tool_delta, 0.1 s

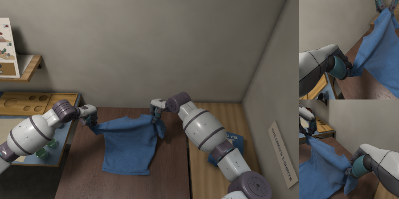R 1 1004 736, -23 96 -15, -41 4 91, 0, tips 22 48 154, 31 65 156, 5 58 153. L -334 1024 721, -1 100 -4, -41 -5 -91, 0, tips 20 -47 153, 31 -63 155, 6 -62 154. Base. Camera 1218, -2 75 66, 100 2 0

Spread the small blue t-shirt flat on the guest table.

R480526521506500506500t504535484i496474488m502492495 L491477522493500499500t505466485i497523489m501510495 B500500500
